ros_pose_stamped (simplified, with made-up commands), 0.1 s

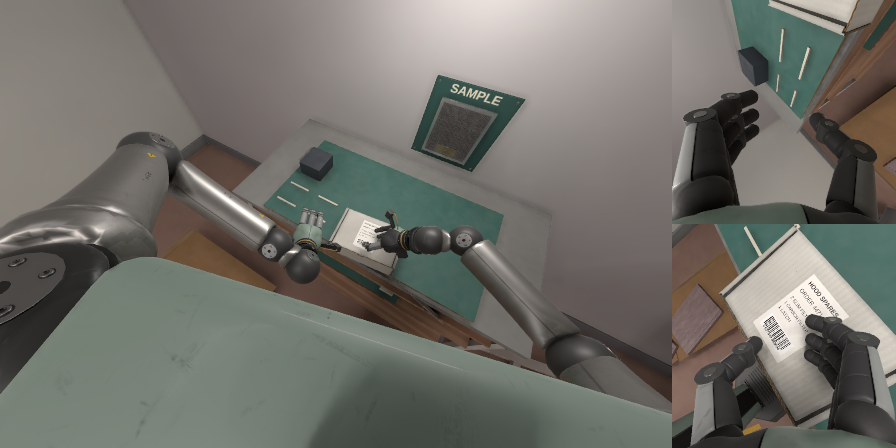R 486 -11 121, 24 56 -79, 76 -62 -21, 50, tips 0 -35 145, 23 33 147, 0 33 146, -23 32 146. L 436 201 206, 75 28 -60, -65 13 -75, 59, tips 0 40 145, 23 -37 147, 0 -37 147, -23 -38 147. Base. Head 16 60. Camera 119 19 826, 48 14 -86, 28 -96 0
right_pose: {position: {x: 0.4856, y: -0.0110, z: 0.1213}, orientation: {x: -0.869, y: -0.375, z: -0.234, w: 0.223}}
right_gripper: {position: 0.0499}
right_thumb: {thumb_x: 0.0000, thumb_y: -0.0347, thumb_z: 0.1449}
right_index: {index_x: 0.0230, index_y: 0.0326, index_z: 0.1467}
right_middle: {middle_x: 0.0000, middle_y: 0.0329, middle_z: 0.1464}
right_ring: {ring_x: -0.0230, ring_y: 0.0316, ring_z: 0.1460}
left_pose: {position: {x: 0.4357, y: 0.2012, z: 0.2062}, orientation: {x: -0.635, y: 0.631, z: -0.186, w: 0.406}}
left_gripper: {position: 0.0591}
left_thumb: {thumb_x: 0.0000, thumb_y: 0.0396, thumb_z: 0.1450}
left_index: {index_x: 0.0230, index_y: -0.0374, index_z: 0.1467}
left_middle: {middle_x: 0.0000, middle_y: -0.0372, middle_z: 0.1470}
left_ring: {ring_x: -0.0230, ring_y: -0.0377, ring_z: 0.1468}
base: {forward: 0.0000, left: 0.0000, turn_left: 0.000}
head: {pan: 0.282, tilt: 1.041}

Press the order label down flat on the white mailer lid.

right_pose: {position: {x: 0.4902, y: -0.0120, z: 0.1167}, orientation: {x: -0.869, y: -0.375, z: -0.232, w: 0.225}}
right_gripper: {position: 0.0501}
right_thumb: {thumb_x: 0.0000, thumb_y: -0.0350, thumb_z: 0.1448}
right_index: {index_x: 0.0230, index_y: 0.0328, index_z: 0.1466}
right_middle: {middle_x: 0.0000, middle_y: 0.0330, middle_z: 0.1464}
right_ring: {ring_x: -0.0230, ring_y: 0.0330, ring_z: 0.1469}
left_pose: {position: {x: 0.4359, y: 0.2012, z: 0.2060}, orientation: {x: -0.635, y: 0.631, z: -0.186, w: 0.405}}
left_gripper: {position: 0.0598}
left_thumb: {thumb_x: 0.0000, thumb_y: 0.0392, thumb_z: 0.1452}
left_middle: {middle_x: 0.0000, middle_y: -0.0376, middle_z: 0.1470}
left_ring: {ring_x: -0.0230, ring_y: -0.0375, ring_z: 0.1468}
base: {forward: 0.0001, left: 0.0002, turn_left: 0.000}
